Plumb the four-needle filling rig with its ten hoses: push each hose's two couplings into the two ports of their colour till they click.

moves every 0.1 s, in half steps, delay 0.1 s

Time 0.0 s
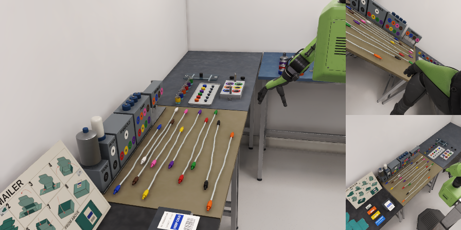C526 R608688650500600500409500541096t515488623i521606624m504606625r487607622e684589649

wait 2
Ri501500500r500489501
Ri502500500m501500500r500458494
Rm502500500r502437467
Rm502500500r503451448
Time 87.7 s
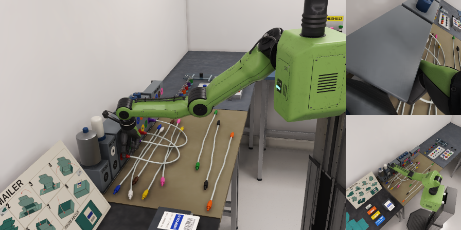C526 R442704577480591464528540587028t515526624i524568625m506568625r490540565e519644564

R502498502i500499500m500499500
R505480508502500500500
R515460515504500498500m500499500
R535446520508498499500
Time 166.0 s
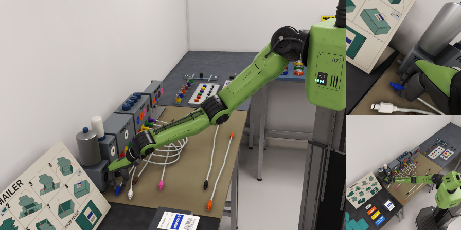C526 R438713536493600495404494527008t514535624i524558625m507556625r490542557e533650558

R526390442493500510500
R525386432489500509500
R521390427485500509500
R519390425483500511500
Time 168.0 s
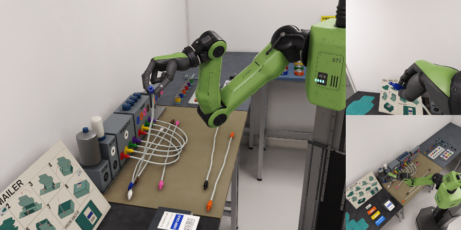C526 R483598491457564436410473534008t514535624i524558625m507556625r490542556e528643541

hold
hold
hold
hold
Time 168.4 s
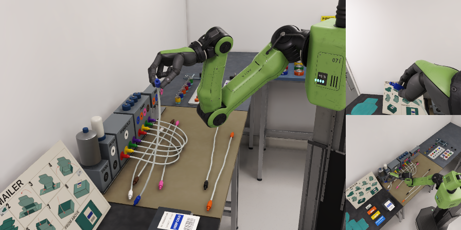C526 R486595491457561434410473534008t514535624i524558625m507556625r490542556e528642540

hold
R500500498
hold
hold
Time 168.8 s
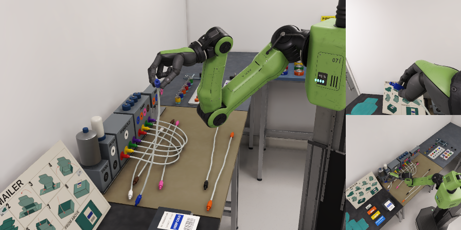C526 R486595491457561434410473533008t514535624i524558625m507556625r490542556e528642540

hold
B499500498
B496500491
B490500478
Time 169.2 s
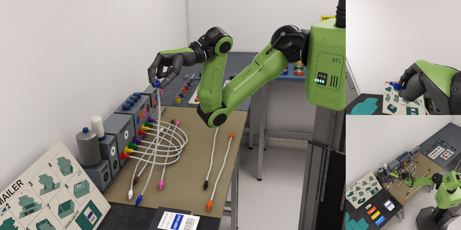C526 R486595491457561434410473534008t514535624i524558625m507556625r490542556e528642540

R502498504 B483501463
B477501450
R505496508 B472502441
R504498504 B469502433
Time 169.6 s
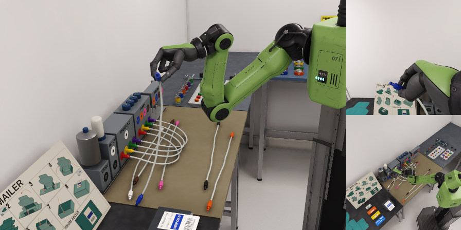C526 R487595509451562438413473542008t514535624i524558625m507556625r490542556e534642554

B466502426
R502498500 B464503423
B463503420
B464503422
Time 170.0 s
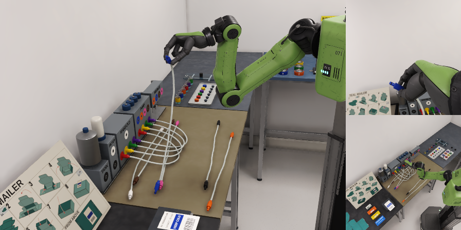C526 R496595550439561450424473559008t514535624i524558625m507556625r490542556e551642584

B465503427
B468502433
B472502441
B476502450
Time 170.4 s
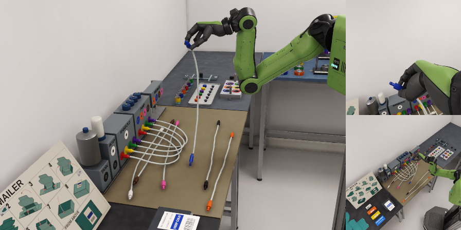C526 R515595590429561464439473574008t514535624i524558625m507556625r490542556e575642610

B481501462
R498500498 B488501476
B495501488
R492502493 B503501496
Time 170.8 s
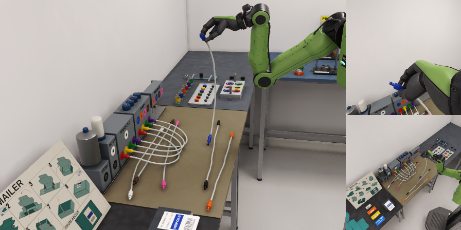C526 R529594609426561473448473581008t514535624i524558625m507556625r490542556e591642622

B514501498
B528501496
B541500492
B551500489
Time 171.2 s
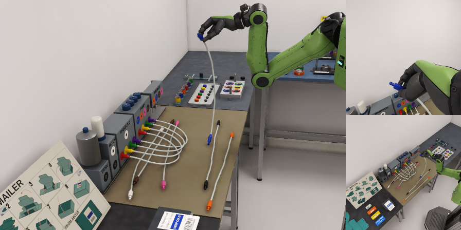C526 R524594608426561473448473581008t514535624i524558625m507556625r490542556e586642621

B558500488
R496502500 B563500489
B565499488
B564499488
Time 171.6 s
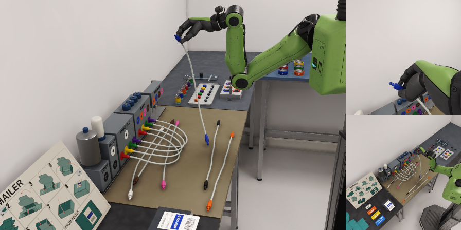C526 R501595610425561475450473582008t514535624i524558625m507556625r490542556e564642621

B559499490
B552500492
B543500494
B531500494
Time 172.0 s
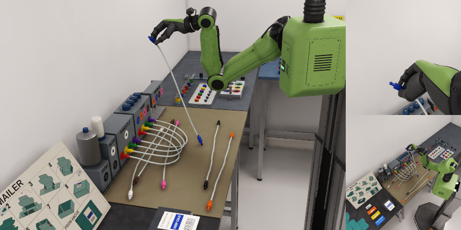C526 R476595612425562477453473584008t514535624i524558625m507556625r490542556e540642622

B518500496
hold
hold
hold
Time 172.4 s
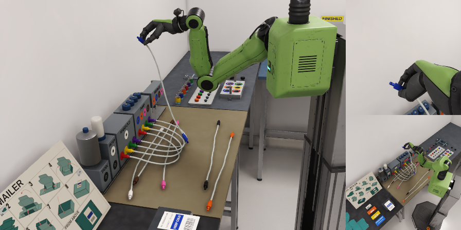C526 R468595614424562478454473584008t514535624i524558625m507556625r490542556e532642623

hold
hold
hold
hold
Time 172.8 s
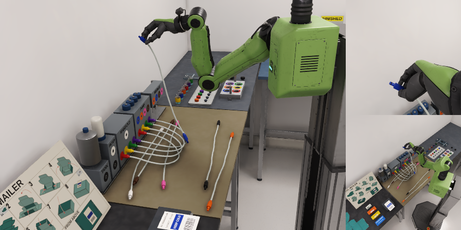C526 R469595613424561478454473584008t514535624i524558625m507556625r490542556e533642622

hold
hold
hold
hold
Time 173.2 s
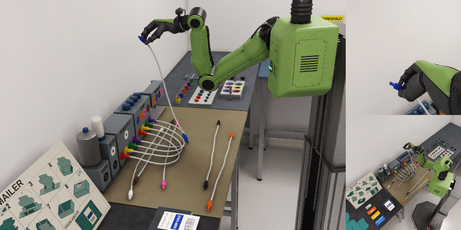C526 R469595613424561478454473584008t514535624i524558625m507556625r490542556e532642622

R506514528498510498500
R514530559494522496500
R520548590492532493500
R519560606493540489500
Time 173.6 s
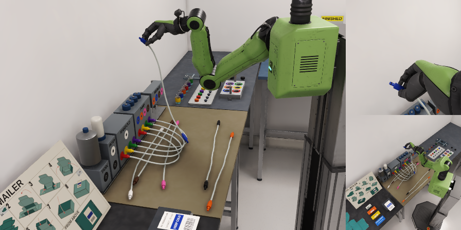C526 R470598619424562483460475588008t514535624i524558625m507556625r490542556e536643628

R514568611493542483500
R511572607493540480500
R505582599494538476500
R504590592492534471500
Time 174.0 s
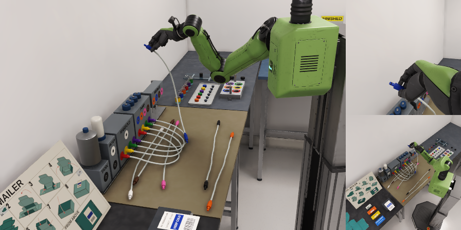C526 R473612642428570500484483597008t514535624i525558625m507557625r490542556e549642644

R504598586490532467500
R507604579488528465500
R511610571488526463500
R520610565488526463500
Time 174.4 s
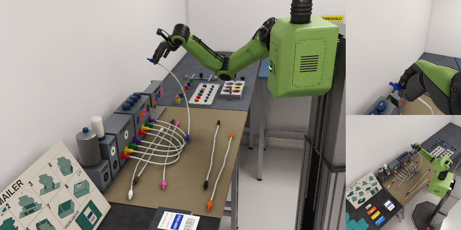C526 R475634661447585509504492600008t514535624i525558625m507557625r490542556e555642647

R532610562488526463500
R540608559490524465500
R550606556490524465500
R555598550490524467500
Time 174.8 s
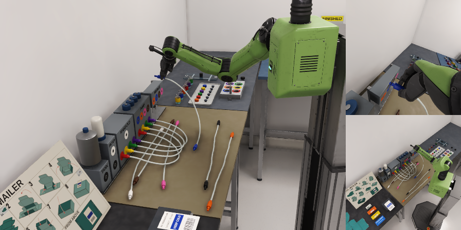C526 R481658675473596509521497598008t514535624i525558625m507557625r490542556e556643647

R548574535492518473500
R535550522495512482500
R519524511
R508506503500502496500
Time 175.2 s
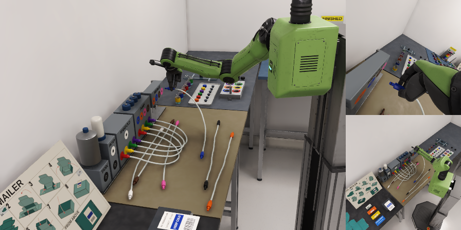C526 R492675683494600505534497594008t514535624i525558625m507557625r490542556e558645647

hold
hold
hold
R500500500
R492512503498500502500
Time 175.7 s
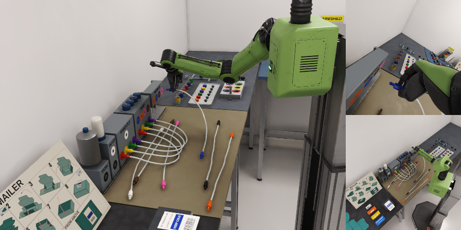C526 R493675683495600505535497594008t514535624i525558625m507557625r490542556e558645647

R477534510494502504500
R463550514491502507500
R457554515489502507500
R457544513489500507500
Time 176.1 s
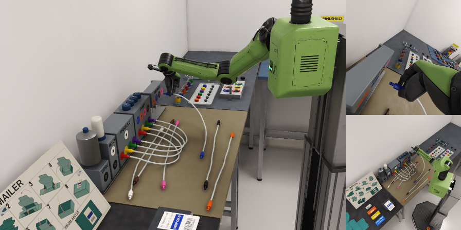C526 R487683685492600500536503593008t514535624i525558625m507557625r490542556e555645645

R461524511490500505500
R467508510492500503500
R473500508494500504500
R484500505496500502500
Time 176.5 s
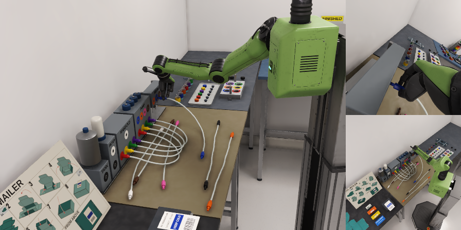C526 R479688687489599492536511593008t514535624i525558625m507557625r490542556e547642641

hold
hold
R496498500
R488498501500500502500
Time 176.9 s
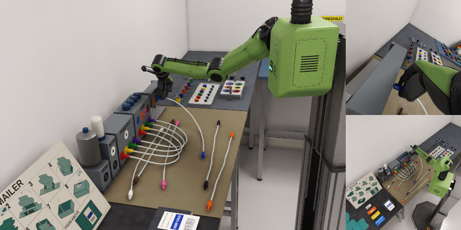C526 R478688688488599491536513593007t513535624i524558625m507557625r490542556e544640641

R482496501498500504500
R482494501
hold
hold
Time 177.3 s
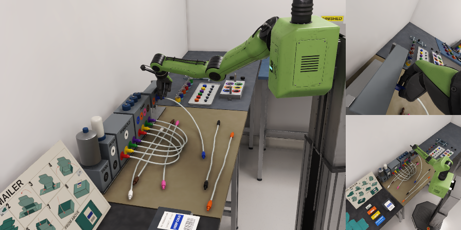C526 R477688688487599489536515592007t513535624i524558625m507557625r490542556e542638640

hold
R482496499500498504500t507538481i496480492m498481490
R472496500499498508500t510549468i494473487m498475485
R462494497497498510500t511550466i492473486m497474484
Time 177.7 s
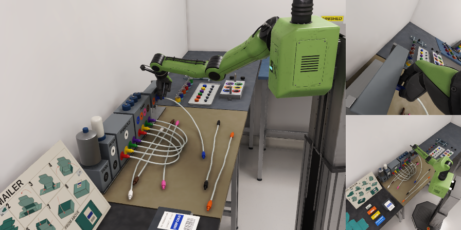C526 R476688688487598489536515592006t512536624i528557625m507557625r490542556e542638640

R456494495499496512500t512550466m498473483r500501500
R456494493499496510500i493472485
Rm499472483
hold
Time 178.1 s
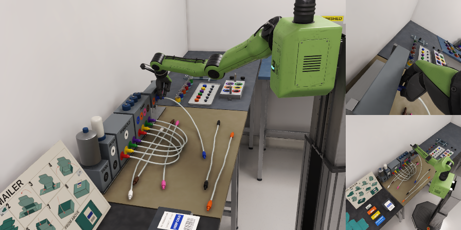C526 R475687689484598487536518592006t510537623i524558626m505558625r490543556e540636640

R466494494
R466494494m500472483
R472496496502496504500t511543474i495475487m500476486r500499501
R482498499502496500500t507520491i497490495m501491494r500498505
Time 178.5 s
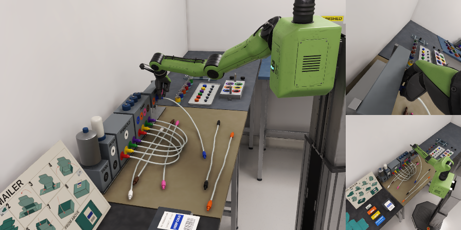C526 R474687688484598487536518592006t510537623i524559626m505558626r490543556e539636639

R490498499500496498500t505495500i500504499m501505499r500497509
R498500502500498496500t505489502i501508500m501509500r500498508
R500500504t505487502i501507500m501509501
R504500504500500498500m502506500
